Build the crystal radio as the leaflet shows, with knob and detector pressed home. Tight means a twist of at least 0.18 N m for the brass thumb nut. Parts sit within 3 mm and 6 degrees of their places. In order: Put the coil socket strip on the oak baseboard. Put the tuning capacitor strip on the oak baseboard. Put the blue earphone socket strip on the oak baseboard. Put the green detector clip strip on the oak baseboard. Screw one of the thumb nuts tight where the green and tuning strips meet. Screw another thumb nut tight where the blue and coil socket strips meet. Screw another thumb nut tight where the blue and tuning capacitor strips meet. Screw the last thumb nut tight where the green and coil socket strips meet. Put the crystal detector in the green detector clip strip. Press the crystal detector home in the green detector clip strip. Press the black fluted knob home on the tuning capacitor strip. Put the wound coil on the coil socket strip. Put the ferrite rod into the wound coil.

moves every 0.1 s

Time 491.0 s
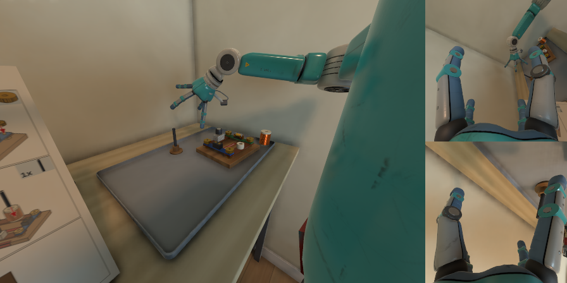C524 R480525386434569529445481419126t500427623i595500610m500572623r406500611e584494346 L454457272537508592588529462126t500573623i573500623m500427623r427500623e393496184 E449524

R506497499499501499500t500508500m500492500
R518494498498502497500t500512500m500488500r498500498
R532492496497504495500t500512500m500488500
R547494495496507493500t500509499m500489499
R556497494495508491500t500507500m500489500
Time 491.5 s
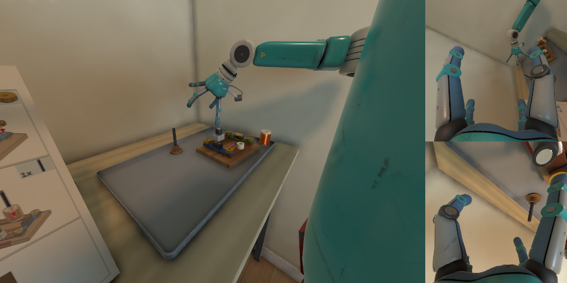C524 R497523384442576531437483424102t500441623i596500608m500557623r405500610e593486344 L454457272537508592588529462126t500573623i573500623m500427623r427500623e393496184 E449524

R558498493495508491500t500505500m500488500e535475480
R557499493495508491500t500505500m500487500e532489478
R559500494495509490500t500506500m500488500e530498477
R559500494496510490500t500508500m500488500
R560500495497510490500t500508500m500488500
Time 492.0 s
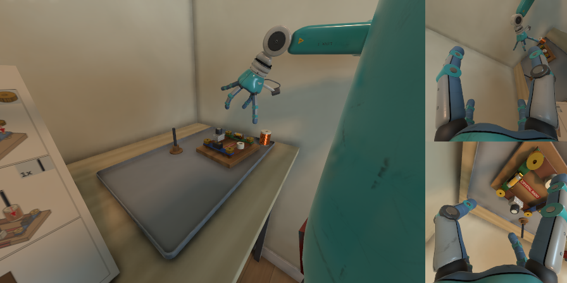C524 R529523381462587532423489437076t500451623i596500608m500540623r406500610e611479331 L454457272537508592588529462126t500573623i573500623m500427623r427500623e393496184 E449524

R559502495497510491500t500508500m500493500
R556507495497509491500t500508500m500495500
R550514495498508492500t500510500m500496500
R542522496498507493500t500509500m500499500
R531527498499506495500t500508498i498500501m500486496r499500499e509507485
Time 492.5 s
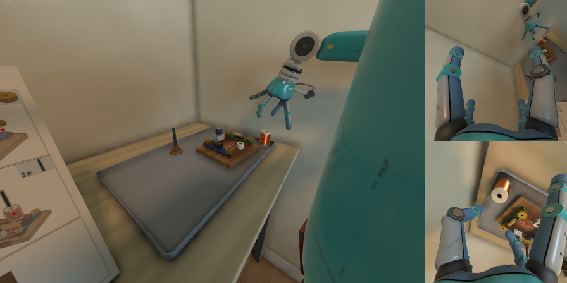C524 R555531379479592532414498450056t500464623i596500608m500533623r406500610e622486318 L454457272537508592588529462126t500573623i573500623m500427623r427500623e393496184 E449524

R516527499500503497500t500502500i501500500m500499500r498500498e505503492
R506521499t500507499i500500501m500492498e501504497
Rt500502501i501500499m500505502r497500497
R500501500m500504501
hold
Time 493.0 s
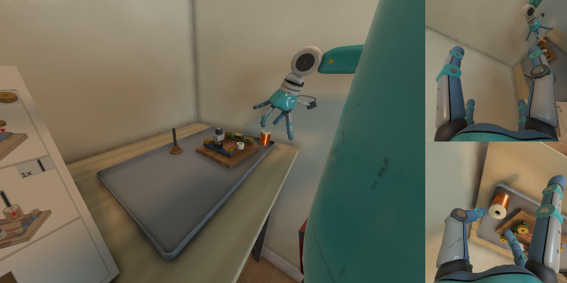C524 R558538378481593533413500451049t500468623i594500611m500531623r406500610e624487315 L454457272537508592588529462126t500573623i573500623m500427623r427500623e393496184 E449524

Ri503500497r498500498
R500502501i503500497
R499509503500501500500
R498514504i503500497
R498515503
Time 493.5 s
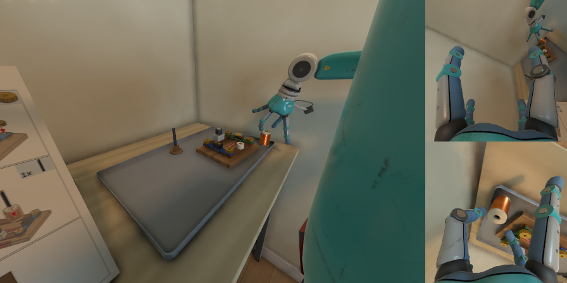C524 R557543380482593533412500452050t500468623i593500611m500532623r406500611e623489316 L454457272537508592588529462126t500573623i573500623m500427623r427500623e393496184 E449524

R499514502
R500512502
R500508501499500500500
R500504500
hold
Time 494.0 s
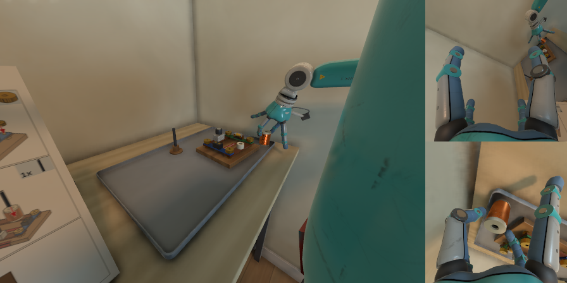C524 R557548380482593532412500452050t500468623i593500611m500532623r406500611e622491317 L454457272537508592588529462126t500573623i573500623m500427623r427500623e393496184 E449524

hold
Rt500504500i503500497m500497500
Rt500506500m500495500
hold
Rt500506500m500495500
Rm500495500
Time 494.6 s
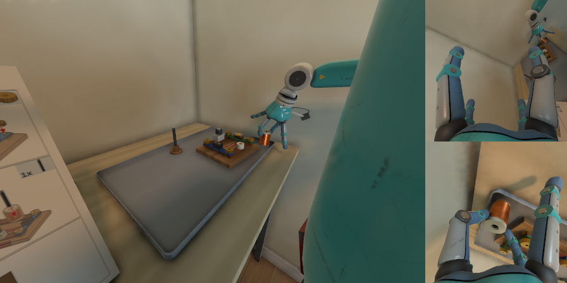C524 R557548380482593532412500452038t500475623i593500612m500527623r406500611e622491317 L454457272537508592588529462126t500573623i573500623m500427623r427500623e393496184 E449524

Rt500503499m500496499
Rt500511495i502500498m500485494r499500499
Rt500513495i498500501m500483493r503500502
R501497500t500513495i496500503m500483493r505500504
R500486499500499500500t500513495i496500503m500481492r506500504
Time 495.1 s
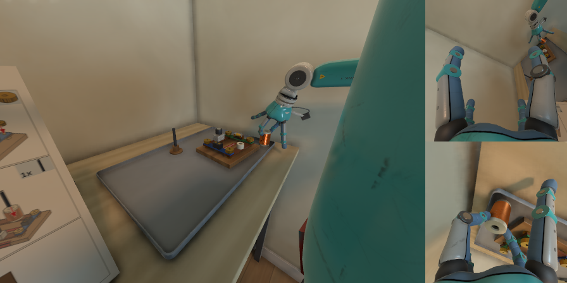C524 R557547380482593532412500452031t500479623i588500616m500524622r412500615e622491317 L454457272537508592588529462126t500573623i573500623m500427623r427500623e393496184 E449524

R497474497500497499500t500512495i497500502m500482493r504500503
R488467490500490499500t500510495m500484493
R477466482499481499500t500509496m500486495
R468475474498472498500t500508497i501500499m500488496
R461486469499465499500t500507497m500490496e491484514
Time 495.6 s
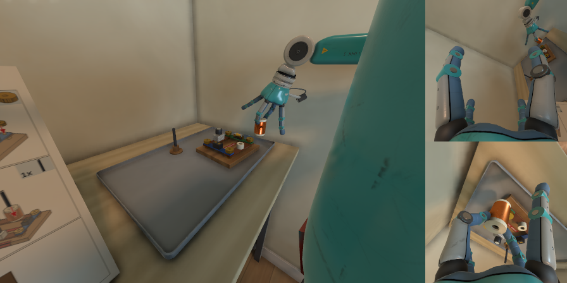C524 R546533371475594523433501425032t500478623i582500619m500524623r415500617e621484320 L454457272537508592588529462126t500573623i573500623m500427623r427500623e393496184 E449524

R458494467500463500500m500490496e488488516
R460499468500464502500t500506498m500491497r501500500e488493515
R469503475500472502500m500492497
R479504483501480502500t500505498
R489503491501489502500i505500497m500493498r497500498
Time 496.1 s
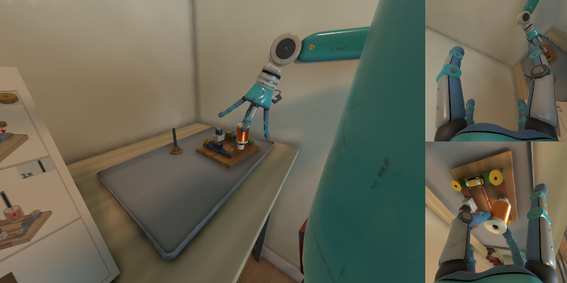C524 R528534358464593508480500402032t500478623i581500620m500524623r419500620e615480327 L454457272537508592588529462126t500573623i573500623m500427623r427500623e393496184 E449524

Rt500505498
Ri506500496m500494498r494500496
hold
Rt500504499i503500498m500495498r495500497
R500500500t500503499i503500497
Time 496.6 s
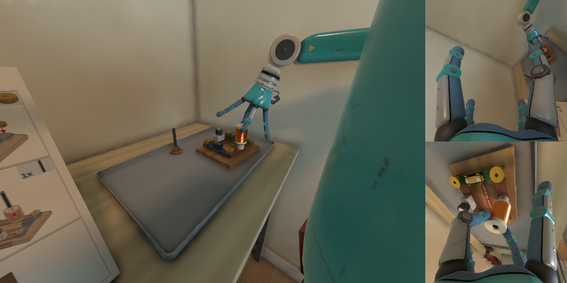C524 R528534358463593507481500402033t500478623i585500617m500524623r415500617e615480328 L454457272537508592588529462126t500573623i573500623m500427623r427500623e393496184 E449524

R500501501i504500497r496500497
R500502502r497500498
R500504501
R501504500
R501504499
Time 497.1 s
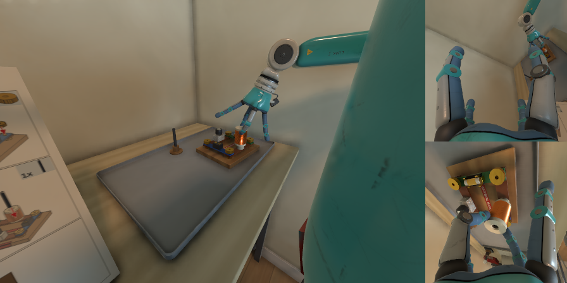C524 R528537358463593507481500402033t500477623i586500617m500524623r411500614e614481328 L454457272537508592588529462126t500573623i573500623m500427623r427500623e393496184 E449524

R501504499
R500504499t500505498m500494498
R500504500
R500503500
R501503500m500493498
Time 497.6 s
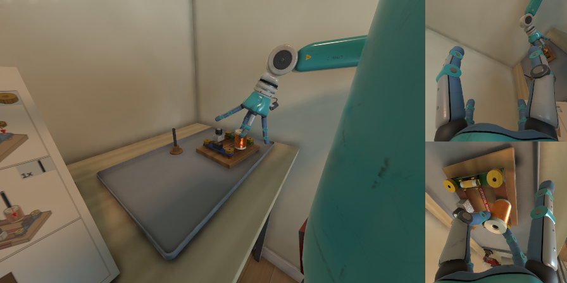C524 R528539358463593507481500402033t500478623i587500616m500524623r411500615e614482328 L454457272537508592588529462126t500573623i573500623m500427623r427500623e393496184 E449524

R501502500t500505498r501500500
R500502500i502500499
R500502499r501500500
R501502499r504500502
R501502499r505500503
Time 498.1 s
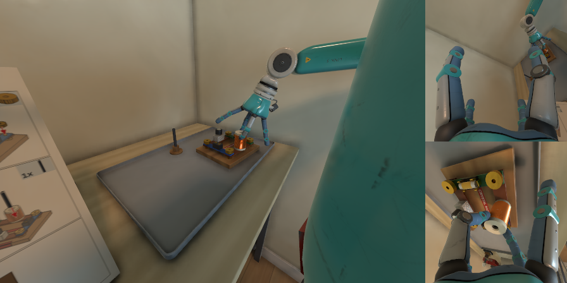C524 R528541358463593508481501402032t500478623i588500615m500524623r414500616e614482328 L454457272537508592588529462126t500573623i573500623m500427623r427500623e393496184 E449524

R500503499
R500504499t500506498m500493498r504500502
R500499500500500500500t500507498i499500501m500491497r504500502
Ri498500501r504500502
R501499499i497500502r503500502
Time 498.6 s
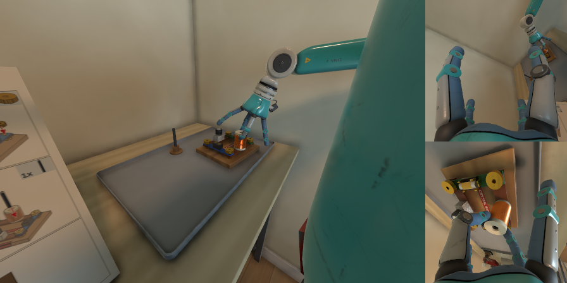C524 R528541359463593508481501402032t500478623i587500616m500524623r420500619e614482328 L454457272537508592588529462126t500573623i573500623m500427623r427500623e393496184 E449524

Rr503500502
Ri496500502r503500502
R500499500
Rt500506498m500492497r502500501
Rt500502499i501500499m500497499r500500499
Rt500499500i503500499m500501500r499500499
Rt500498500i502500499m500502500r498500499
Rt500497500i502500499m500503500
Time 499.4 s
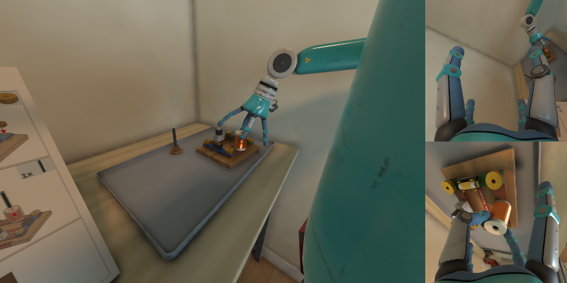C524 R528541358463593508481501402035t500476623i585500617m500525623r422500620e614482328 L454457272537508592588529462126t500573623i573500623m500427623r427500623e393496184 E449524

Rt500496500m500504500
Rt500494500i505500496m500505500r493500496
Rt500495500i508500494r490500494
Ri509500493r489500493
Ri507500494r490500494
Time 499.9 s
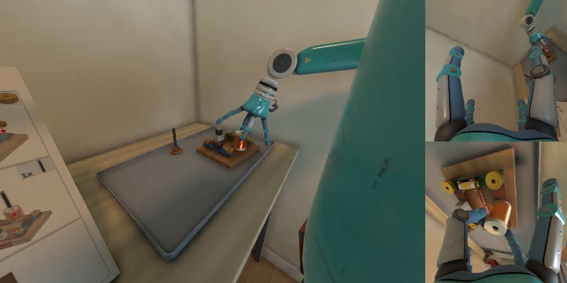C524 R528541358463593508481501402047t500470623i591500613m500530623r413500616e614482328 L454457272537508592588529462126t500573623i573500623m500427623r427500623e393496184 E449524

R501498499i505500496r492500495
R500490499r494500495
R499479499r496500497
R492470501500499498500
R482468502500497496500r498500498
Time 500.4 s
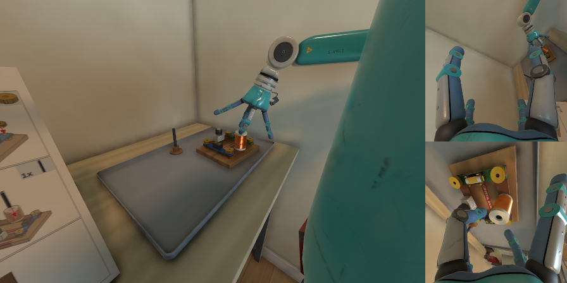C524 R526533358464593507481501402047t500470623i596500609m500531623r406500611e613479329 L454457272537508592588529462126t500573623i573500623m500427623r427500623e393496184 E449524

R478475503500497496500r497500497
R481486502500497496500
R485493501500498497500r498500498
R486494501500498497500
R487494503500498497500
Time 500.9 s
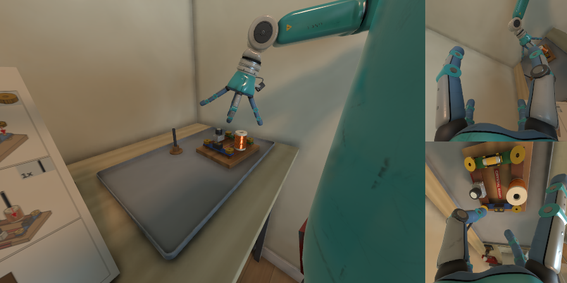C524 R516526359471595506487502401048t500470623i596500609m500531623r407500611e601463338 L454457272537508592588529462126t500573623i573500623m500427623r427500623e393496184 E449524

R487493503500498498500e486501510
R485494502500498498500r498500498e486522513
R484494501500498497500e485528514
R489496501
R496498500501499499500r498500498
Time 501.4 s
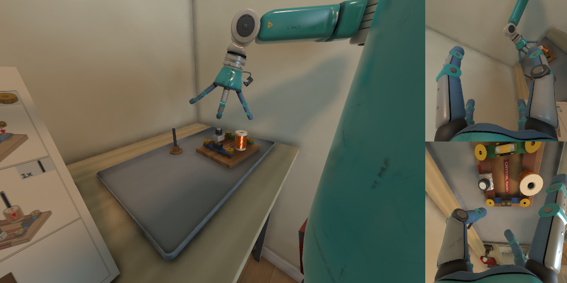C524 R509524361475597504490502400048t500470623i596500609m500531623r408500612e594470344 L454457272537508592588529462126t500573623i573500623m500427623r427500623e393496183 E449524

hold
R501498499r498500498
Rr498500498
Rr493500494
Rt500497501i499500501m500503501r494500495
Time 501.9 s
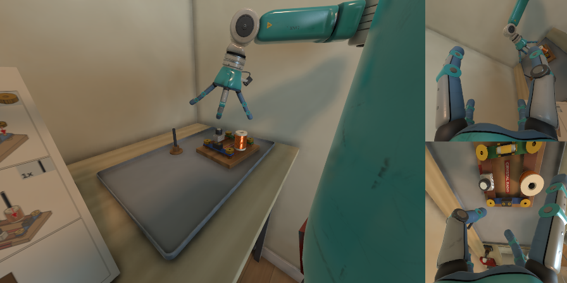C524 R509524361475597505491503400048t500470623i596500609m500531623r409500613e593470344 L454457272537508592588529462126t500573623i573500623m500427623r427500623e393496184 E449524

Rt500486503i493500505m500513503r501500500
Rt500473503i485500510m500528503r513500508
Rt500467500i479500513m500536500r520500512
Rt500471497i483500510m500531497r517500510
Rt500481496r511500506
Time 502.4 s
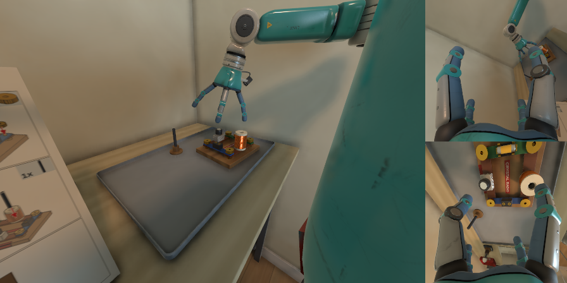C524 R509524361475597505491503400114t500436625i578500621m500564626r421500620e593470344 L454457272537508592588529462126t500573623i573500623m500427623r427500623e393496184 E449524

Rt500491498
hold
hold
R491500501500499498500t500506500i494500500m500495500r506500500
R479501502500497496500t500512500i488500500m500488500r513500500
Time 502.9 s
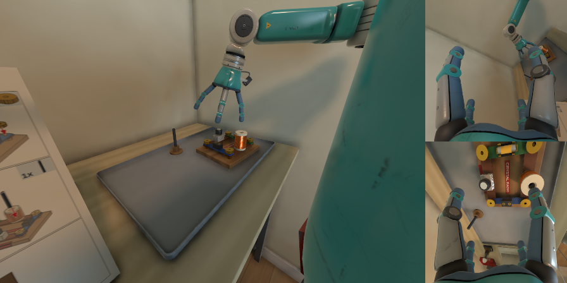C524 R508524361476597505491503400126t500428624i572500624m500571623r428500623e591473345 L454457272537508592588529462126t500573623i573500623m500427623r427500623e393496184 E449524

R466503505499495494500m500488500
R457503506499493492500t500509499i490500499m500489499r511500499
R450503506500492491500t500506500i490500500m500489500r511500500
R448504505500492491500t500506500i489500500m500488500r512500500
R451504505500493491500t500505500i488500500m500488500r513500500
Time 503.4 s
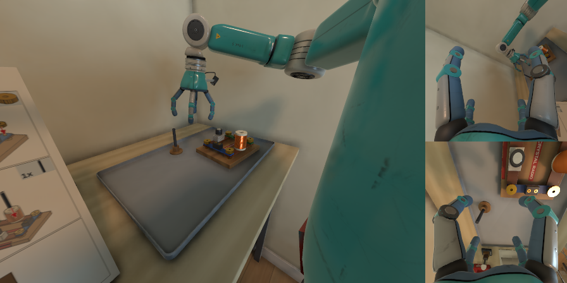C524 R485527364491600501505502400097t500443623i555500623m500553623r446500623e561487353 L454457272537508592588529462126t500573623i573500623m500427623r427500623e393496184 E449524

R457504504500494492500t500506500i489500500m500488500r512500500
R470506503500495495500t500507500i489500500m500488500r512500500
R483508502500497497500t500508500i488500500m500488500r512500500
R493505501t500509500i488500500m500488500r512500500
R498500500500500500500t500509500i488500500m500488500r512500500
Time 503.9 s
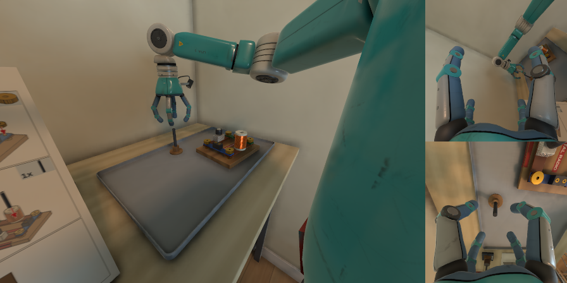C524 R470530365500600500512500401069t500454623i538500623m500536623r463500623e541489352 L454457272537508592588529462126t500573623i573500623m500427623r427500623e393496183 E449524

Rt500510500i487500500m500488500r512500500
Rt500512500i487500500m500488500r512500500
Rt500512500i489500500m500494500r505500500
Rt500513500i494500500m500494500r505500500
Rt500513500i496500500r504500500
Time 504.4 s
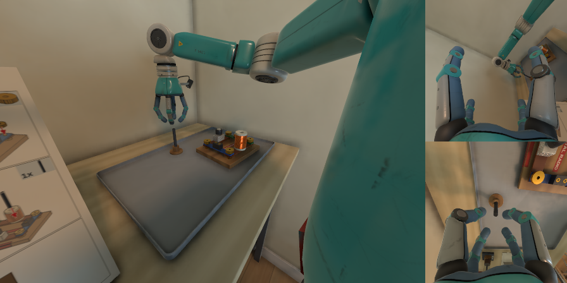C524 R470530365500600500512500401039t500470624i523500624m500523623r476500623e541489352 L454457272537508592588529462126t500573623i573500623m500427623r427500623e393496184 E449524

Rt500508497i486500495m500486495r514500495
Rt500517491i472500485m500473485r528500485
R501499499t500502500i501500500m500501500r499500500
hold
R501503500
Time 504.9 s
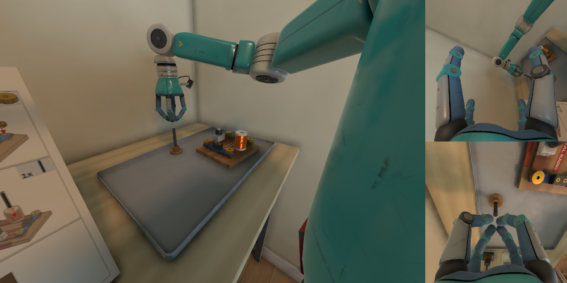C524 R470530365500600500512500401018t500482621i513500621m500514620r487500620e541489352 L454457272537508592588529462126t500573623i573500623m500427623r427500623e393496184 E449524

R501510500
R500516500
R500518500
R500517499
R501514499
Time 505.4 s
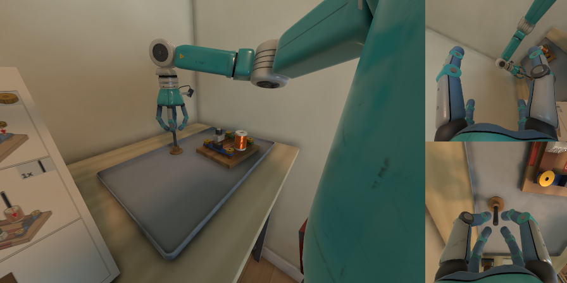C524 R470539365500600500512500401027t500480623i521500623m500520623r479500623e541492352 L454457272537508592588529462126t500573623i573500623m500427623r427500623e393496184 E449524

R501508500
R501502500
hold
hold
Rt500505500i495500500m500496500r504500500
hold
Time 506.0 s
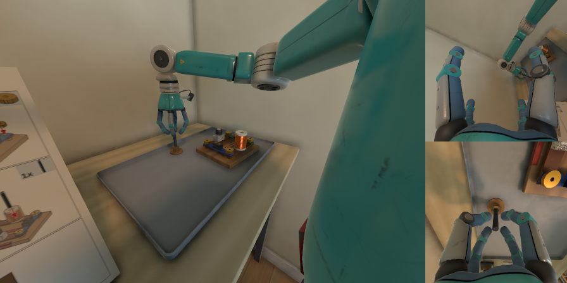C524 R470541365500600500512500401024t500482623i519500623m500519623r480500623e541493351 L454457272537508592588529462126t500573623i573500623m500427623r427500623e393496184 E449524

Ri495500500m500496500
Rt500505500i495500500m500495500r504500500
Rt500505500i495500500r504500500
Rt500505500i495500500m500495500r504500500
Rt500505500i495500500m500495500r504500500
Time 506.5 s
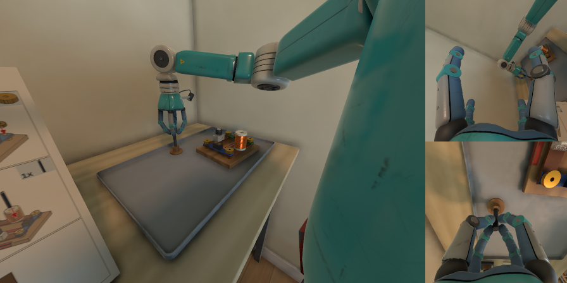C524 R470541365500600500512500401011t500489623i512500623m500513623r486500623e541493352 L454457272537508592588529462126t500573623i573500623m500427623r427500623e393496184 E449524

Rt500505500i494500500m500495500r504500500
Rt500505500i494500500m500495500r504500500
R500499499t500500499i494500500m500499500r505500501
Rt500502498i497500498m500497498r502500499
Rt500507496i491500494m500490494r508500495
